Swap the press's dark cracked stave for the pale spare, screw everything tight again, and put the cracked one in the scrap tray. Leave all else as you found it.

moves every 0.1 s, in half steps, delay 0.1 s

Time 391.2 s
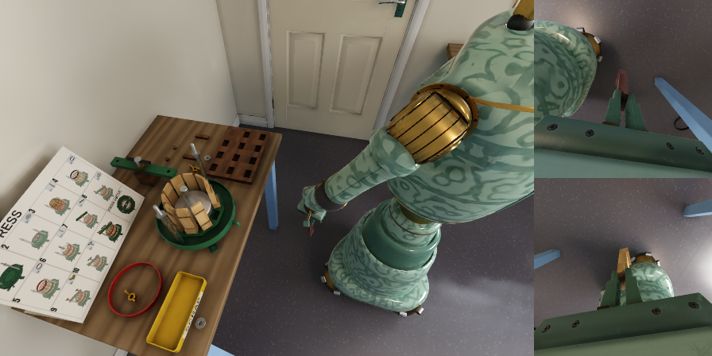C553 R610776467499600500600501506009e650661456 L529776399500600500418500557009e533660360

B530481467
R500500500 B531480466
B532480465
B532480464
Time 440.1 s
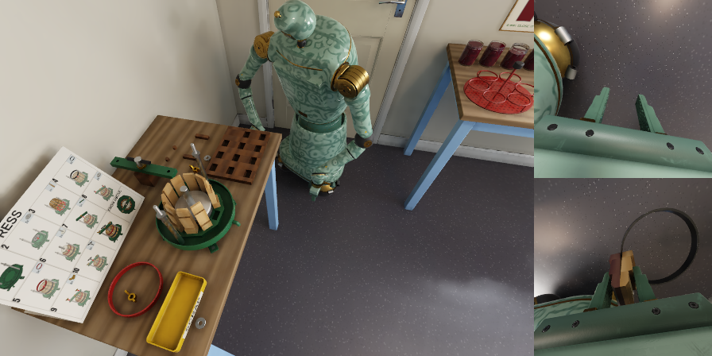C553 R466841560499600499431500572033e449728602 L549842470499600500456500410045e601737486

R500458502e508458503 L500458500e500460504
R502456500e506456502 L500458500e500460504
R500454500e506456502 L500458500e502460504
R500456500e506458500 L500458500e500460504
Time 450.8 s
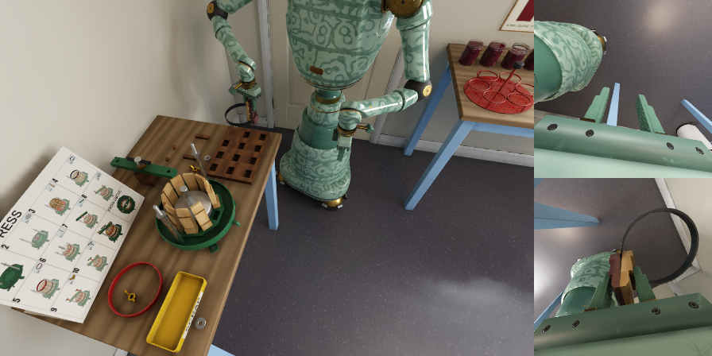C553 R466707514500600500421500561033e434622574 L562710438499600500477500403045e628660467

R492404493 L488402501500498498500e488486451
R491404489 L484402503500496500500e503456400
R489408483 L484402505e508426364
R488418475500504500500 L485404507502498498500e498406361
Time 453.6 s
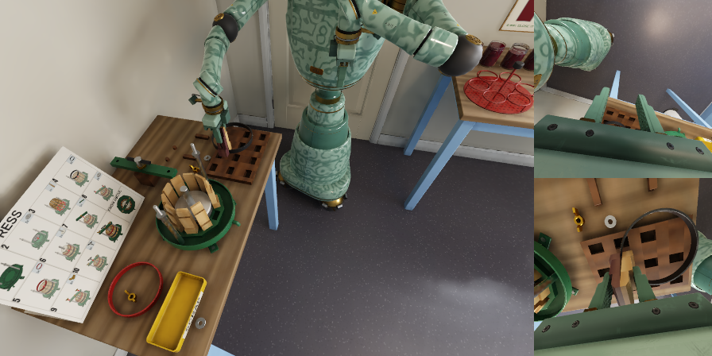C553 R447677430500600500526500597033e455612502 L549630442500600500486500401045e611596412

hold
hold
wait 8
R504500504
R508502507
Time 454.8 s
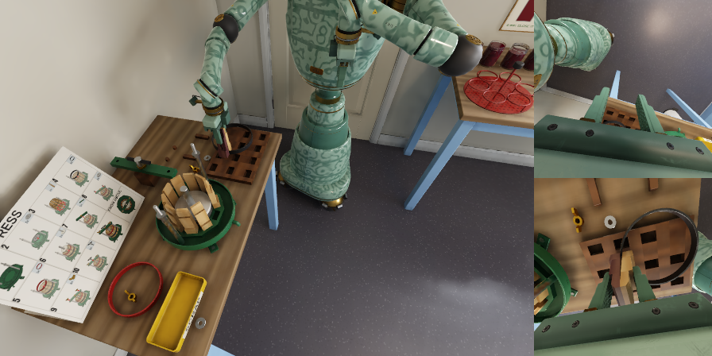C553 R447678430499600500526500597033e455612502 L549630442500600500486500401045e611596412

R510504507
R506504506
R502508504
R502510502
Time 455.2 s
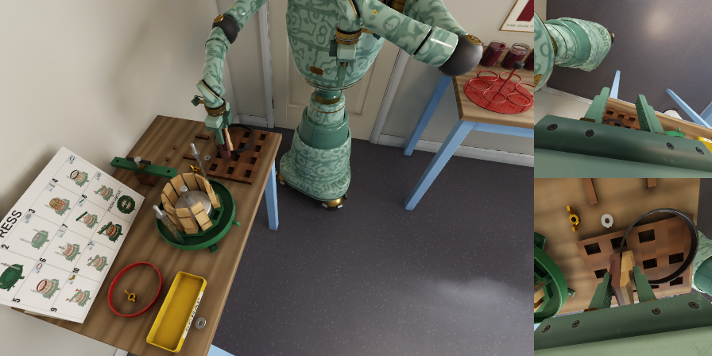C553 R449679431499600500526500597033e454613503 L549630442500600500486500401045e611596412

R502508500
R500508502
R500508502
R500508500
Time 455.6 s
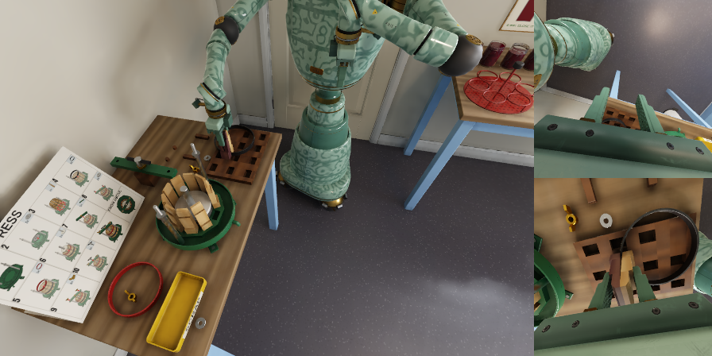C553 R449682431500600500526500597033e455614502 L549630442500600500486500401045e611596412

R500508500
hold
R500498502
hold
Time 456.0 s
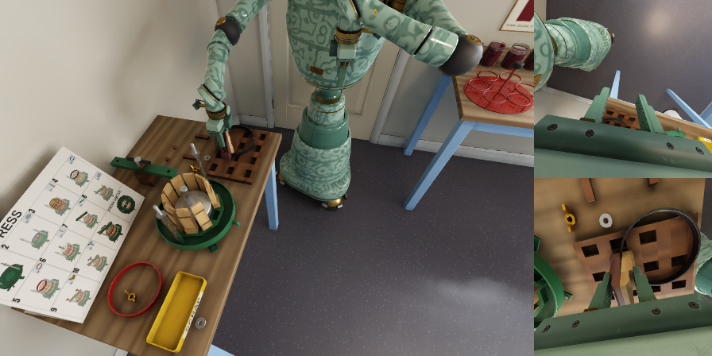C553 R449682431499600500526500597033e455615502 L549630442500600500486500401045e611596412

hold
hold
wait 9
R502498500500500500510
R502500500500500500504
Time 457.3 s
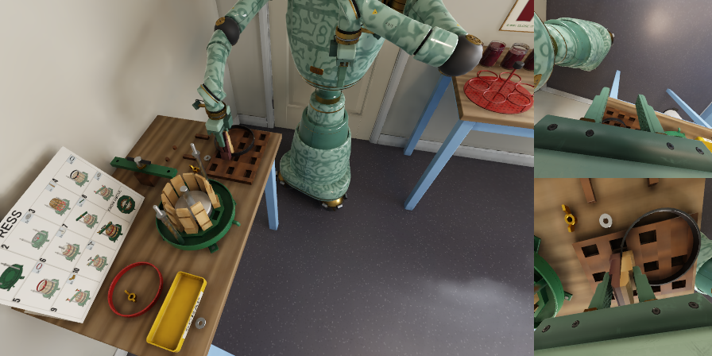C553 R448682431500600500526500597034e455615502 L549630442500600500486500401045e611596412

hold
R500500502500500500506
hold
hold
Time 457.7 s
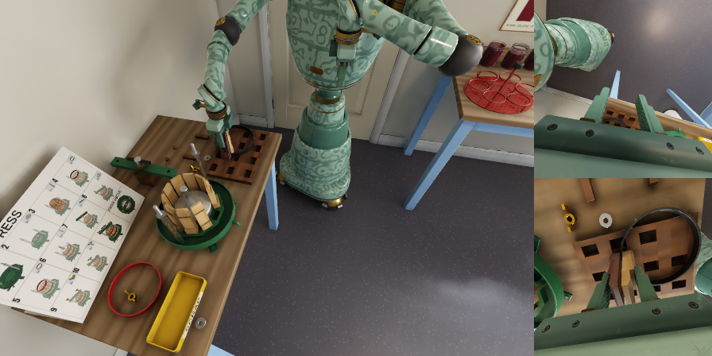C553 R449683431500600500526500597043e455615502 L549630442500600500486500401045e611596412

hold
hold
R500498500500500500512
hold
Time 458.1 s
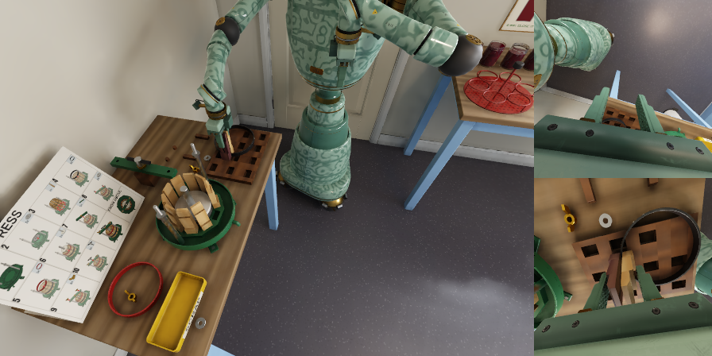C553 R449683431500600500526500597054e455615502 L549630442500600500486500401045e611596412

hold
hold
R502494500
R502482502
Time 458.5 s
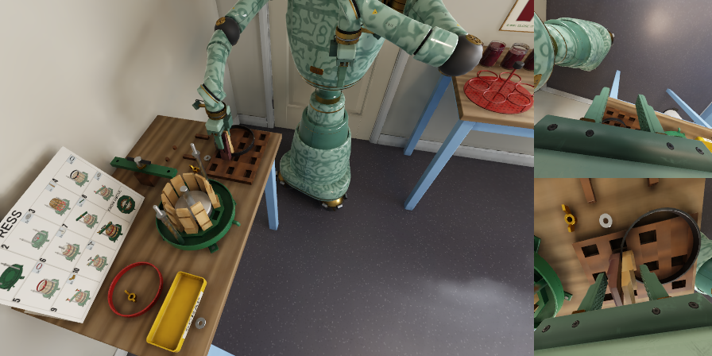C553 R449682431500600500526500597055e455615502 L549630442500600500486500401045e611596412

R500466502
R500454500
R500448500
R500448502
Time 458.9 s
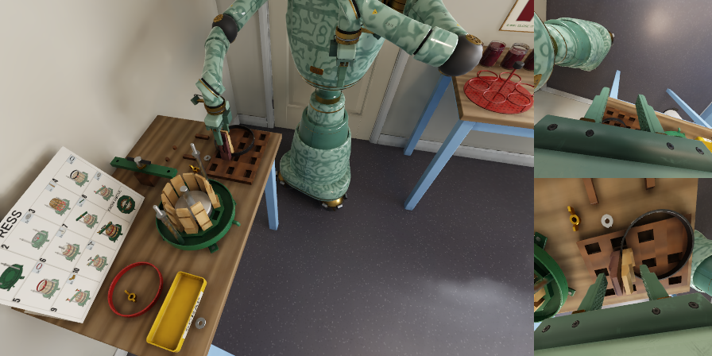C553 R449675431500600500526500597055e452611503 L549630442500600500486500401045e611596412

R502454502
R500466502
R500480500
R502492500
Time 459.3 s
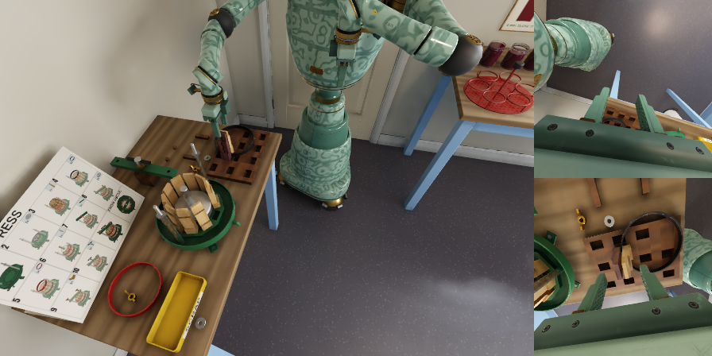C553 R448666431499600500526500597055e451608504 L549630442500600500486500401045e611596412

hold
R500498502
hold
R500498500500506500500
R500500498500518500500
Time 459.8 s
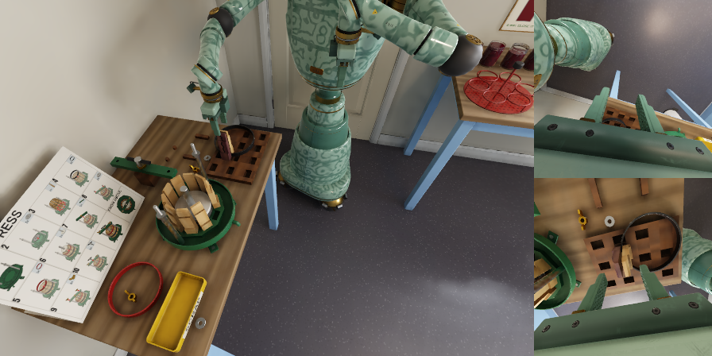C553 R449665431500600500527500596055e451607504 L549630442500600500486500401045e611596412

R500500498500534500500
R500500498500552500500
R498500496498564500500
R498498494498572500500
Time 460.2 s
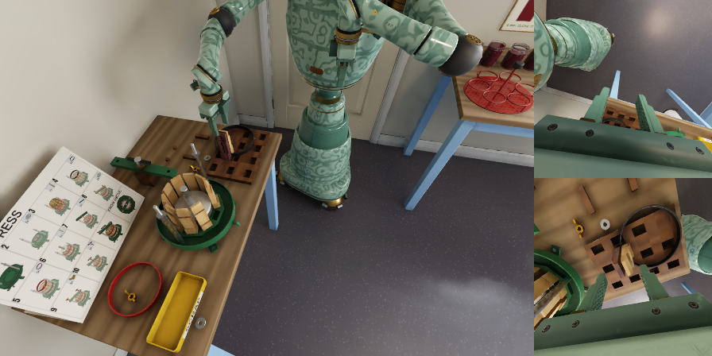C553 R449666430500600500555500584055e451607503 L549630442500600500486500401045e611596412

R500498494500574500500
R500498494500574500500
R500500496500576500500
R498500496500576498500e504486494
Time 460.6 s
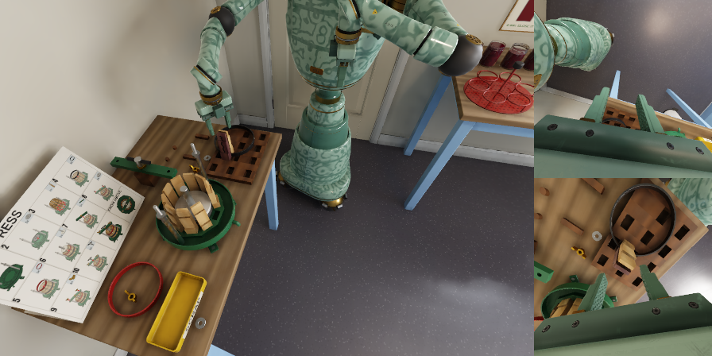C553 R448666429499600500591500542055e453606501 L549630442500600500486500401045e611596412

R498498496498574498500
R498498494498570500500
R500500496500558500500
R500498498500540500500
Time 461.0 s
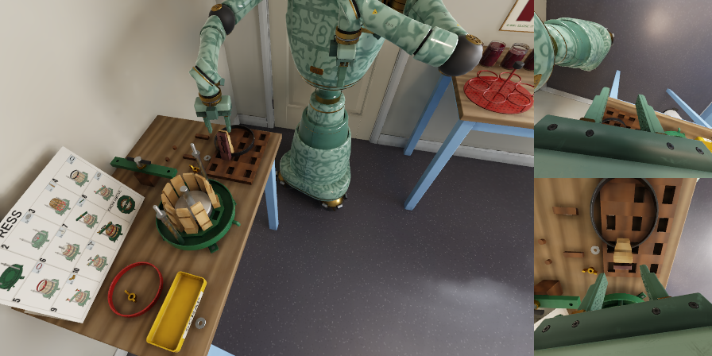C553 R448666428500600500599500489055e454604500 L549630442500600500486500401045e611596412

R500498500500524500500
hold
hold
hold
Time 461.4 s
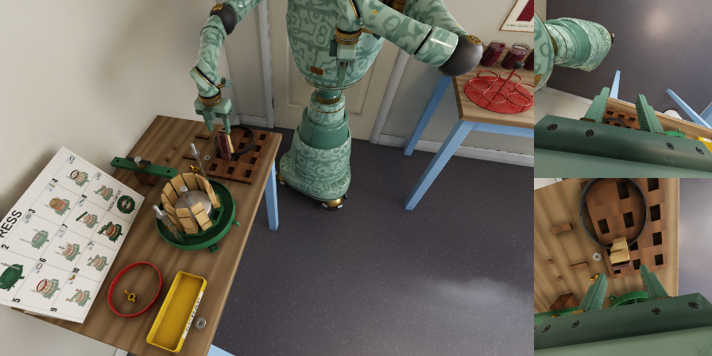C553 R448666427500600500596500473055e454603500 L549630442500600500486500401045e611596412

R500516502
R500536502
R500550502
R500550502
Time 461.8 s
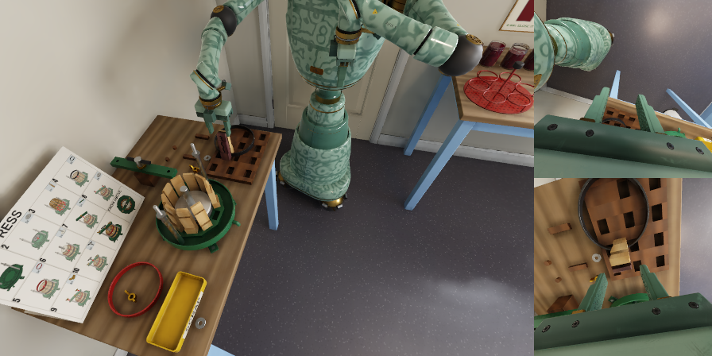C553 R448671428500600500597500474055e456607499 L549630442500600500486500401045e611596412

R502538502
R500518500500498500466
R500508500500500500500
hold
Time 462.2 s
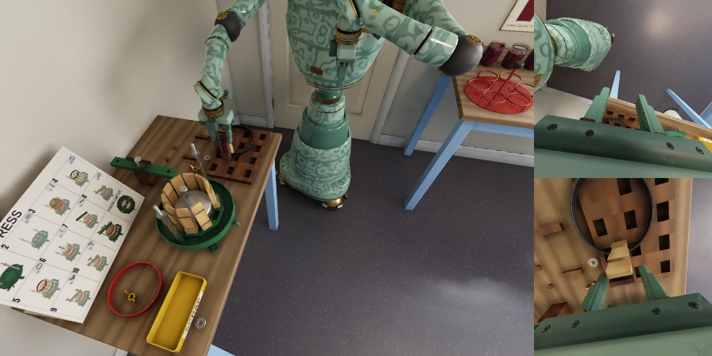C553 R448678428500600500597500474032e458609498 L549630442500600500486500401045e611596412

hold
hold
R500494498 L511500493
R498484496 L523502486
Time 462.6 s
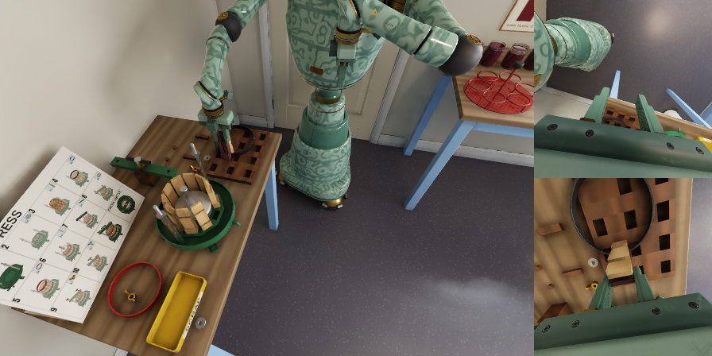C553 R448677428500600500597500474032e458609498 L550630441500600500486500401045e613596412

R499472492 L538502475
R501466492 L551504466
R507464488 L561506458
R515466487 L565506457
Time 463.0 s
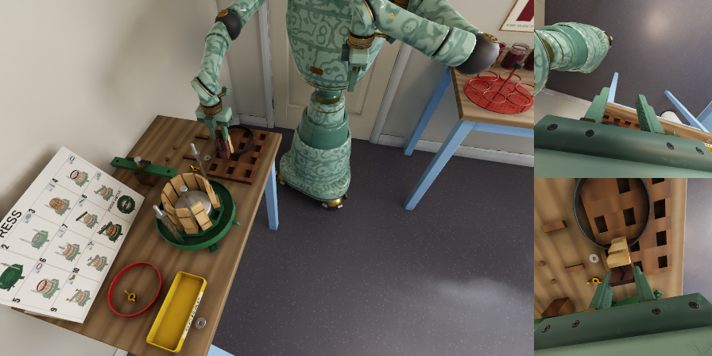C553 R448671425500600500597500474032e459606497 L560631434500600500486500401045e627597415

R537460483500502500500 L565506455e578508534
R561454482500504500500 L563506454
R587460490500506500500 L563506456
R604470506500510500500e492486501 L563504456
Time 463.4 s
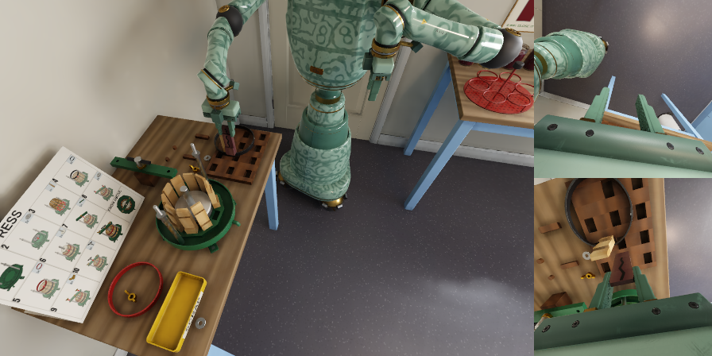C553 R460663422500600500596500471032e460602495 L574633424499600500486500401045e644597423

R611482522500512500500e485488507 L561504458
R616492537500512498500 L557504462
R617496545502512498500 L542504471
R615498548502512498500 L528502480
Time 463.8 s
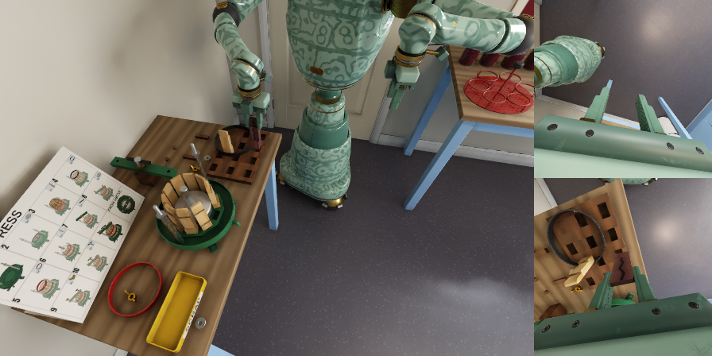C553 R485660428499600500593501463032e458600496 L586634416500600500486500401045e655594431

R615502548500512498500 L515500489
R615502548500512498500
R617500549502512498500
R617500551502512498500
